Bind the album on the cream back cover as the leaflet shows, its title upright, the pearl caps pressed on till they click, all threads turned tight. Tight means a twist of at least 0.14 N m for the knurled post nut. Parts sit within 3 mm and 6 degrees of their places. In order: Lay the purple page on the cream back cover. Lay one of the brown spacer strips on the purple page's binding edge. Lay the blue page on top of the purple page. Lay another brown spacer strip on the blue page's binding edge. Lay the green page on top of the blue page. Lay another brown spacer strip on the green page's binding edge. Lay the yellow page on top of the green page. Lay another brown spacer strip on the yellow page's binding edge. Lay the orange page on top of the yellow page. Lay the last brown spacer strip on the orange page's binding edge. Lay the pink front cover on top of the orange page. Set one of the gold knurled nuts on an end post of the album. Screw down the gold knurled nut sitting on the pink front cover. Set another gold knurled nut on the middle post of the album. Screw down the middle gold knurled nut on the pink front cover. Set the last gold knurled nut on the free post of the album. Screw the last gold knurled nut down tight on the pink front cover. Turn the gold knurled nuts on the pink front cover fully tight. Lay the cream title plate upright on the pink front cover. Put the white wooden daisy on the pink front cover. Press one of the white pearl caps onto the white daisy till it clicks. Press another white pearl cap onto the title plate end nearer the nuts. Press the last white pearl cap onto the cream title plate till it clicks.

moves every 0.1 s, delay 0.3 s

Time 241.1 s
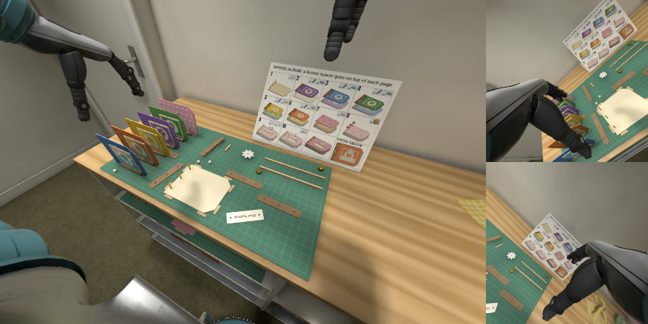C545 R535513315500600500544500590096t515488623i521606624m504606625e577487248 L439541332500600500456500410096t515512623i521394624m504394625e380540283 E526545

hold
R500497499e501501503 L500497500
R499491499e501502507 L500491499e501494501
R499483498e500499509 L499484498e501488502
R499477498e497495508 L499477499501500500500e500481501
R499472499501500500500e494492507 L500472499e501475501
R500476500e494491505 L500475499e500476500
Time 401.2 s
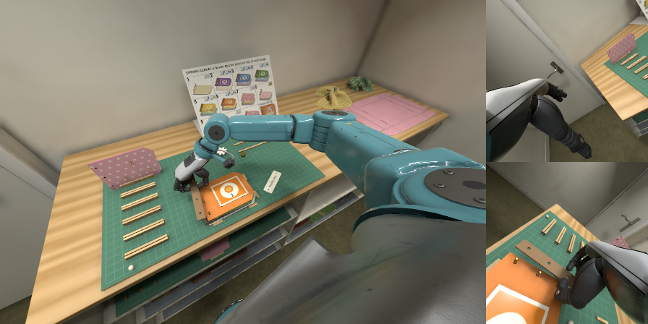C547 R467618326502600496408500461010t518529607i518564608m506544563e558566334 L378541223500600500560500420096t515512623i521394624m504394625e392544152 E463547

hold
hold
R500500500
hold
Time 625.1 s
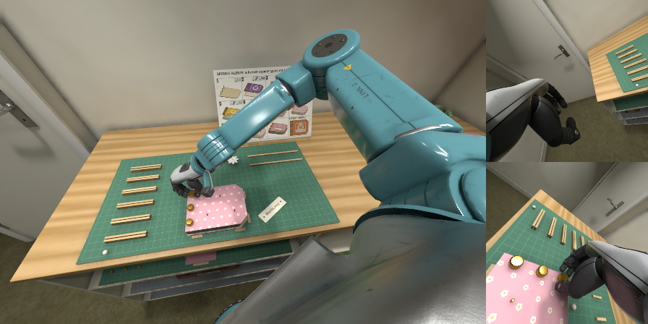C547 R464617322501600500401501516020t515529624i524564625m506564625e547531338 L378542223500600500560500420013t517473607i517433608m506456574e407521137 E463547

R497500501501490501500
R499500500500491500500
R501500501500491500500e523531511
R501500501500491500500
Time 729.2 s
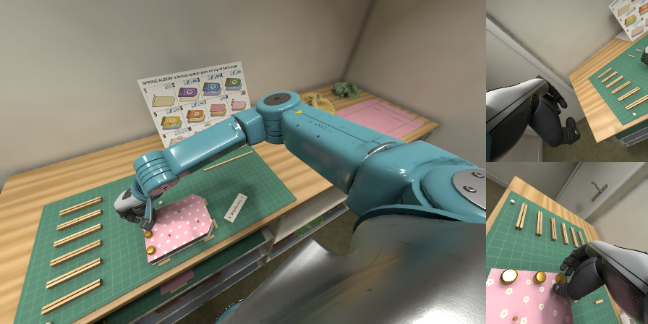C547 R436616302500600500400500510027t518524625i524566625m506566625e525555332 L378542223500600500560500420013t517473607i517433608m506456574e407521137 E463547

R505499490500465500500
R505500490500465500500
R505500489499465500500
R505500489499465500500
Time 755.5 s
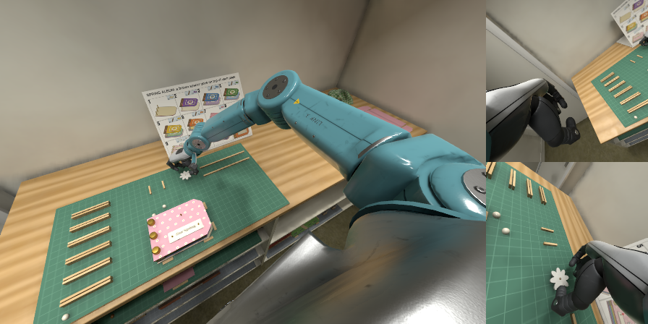C547 R446636358500600500404500528030t516516607i516578608m506543574e527547335 L375542226500600500560500420013t517473607i517433608m506456574e403523141 E463547

R500501500
R500506500
R500511500
R500512500e501516499
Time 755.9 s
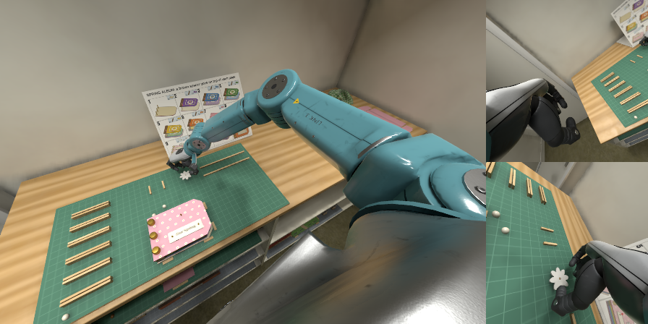C547 R446636358500600500404500528030t516516607i516578608m506543574e526547335 L375542226500600500560500420013t517473607i517433608m506456574e403523141 E463547

R500510499
R501507500
hold
hold
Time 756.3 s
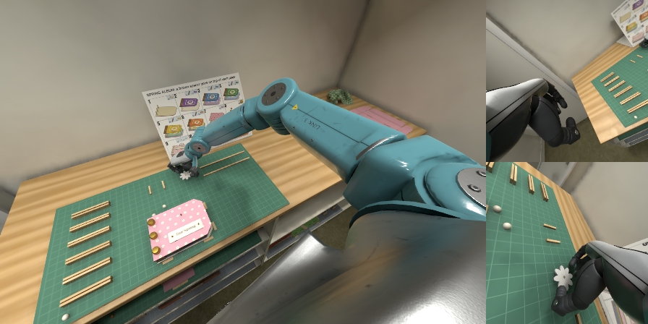C547 R446640358500600500404500528030t516516607i516578608m506543574e526551335 L375543226500600500560500420013t517473607i517433608m506456574e403523141 E463547

hold
Rt500502499i500498499
Rt501505499i501496499
Ri501495500
Rt501504500i501495500
Rt500499500i499500500
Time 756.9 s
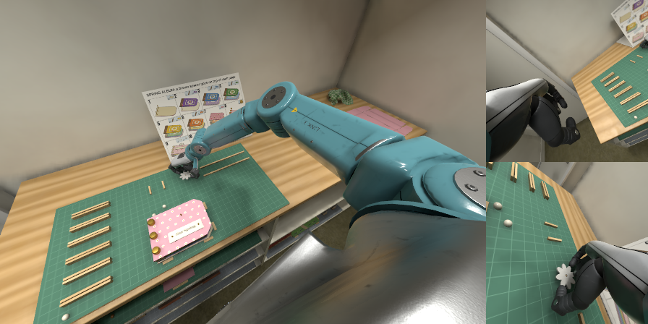C547 R446641358500600500404500528028t516517607i516577607m506543574e527553334 L375543226500600500560500420013t517473607i517433608m506456574e403523141 E463547

Rt500502499i500498499m500500499
R500500500i500497499m500500497
R500495500t500503499
R500489500m500500497e505497503
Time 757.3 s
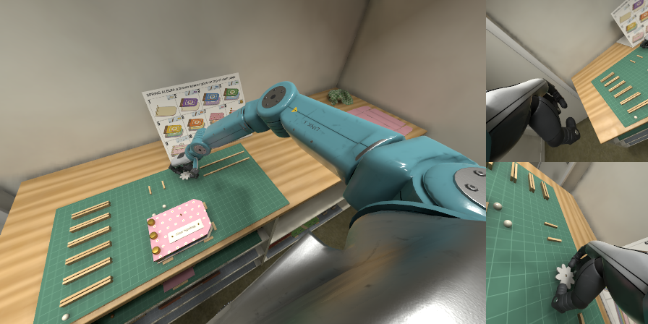C547 R446641358500600500404500528025t517519606i516574607m506543574e527553334 L375543226500600500560500420013t517473607i517433608m506456574e403523141 E463547

R500480499i501496499m500500497e509491504
R501474495m500500497e510483505
R503471482m500500497e514479507
R506475465e516480507
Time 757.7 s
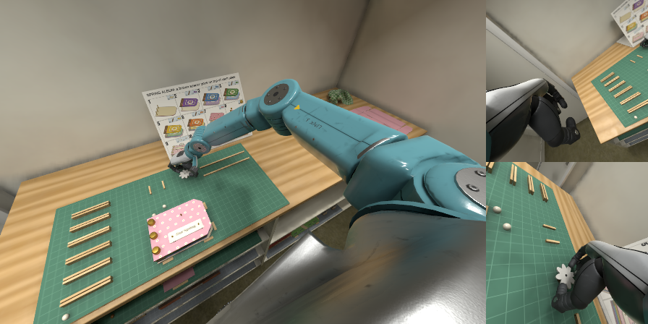C547 R446638358500600500404500528024t517519606i516574608m506543571e528552335 L375543226500600500560500420013t517473607i517433608m506456574e403523141 E463547

R509484454500500499500m500500497e515486505
R510494448e513497503
R510500445500501499500e508506501
R509501445m500501499e504510500
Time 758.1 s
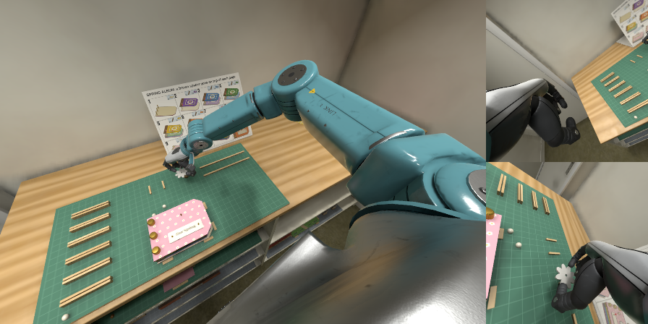C547 R448627348500600501404500528024t517520606i517574608m506543567e534543337 L375542226500600500560500420013t517473607i517433608m506456574e403523141 E463547

R509501447e499512499
R508504451e496512499
R506509466
R503514481
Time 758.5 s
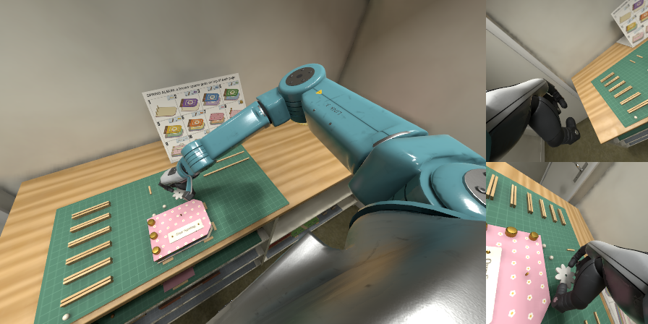C547 R452627325501600501404501529025t517520606i517574608m506544565e537545338 L375543226500600500560500420013t517473607i517433608m506456574e403523141 E463547

R501511492
hold
hold
hold
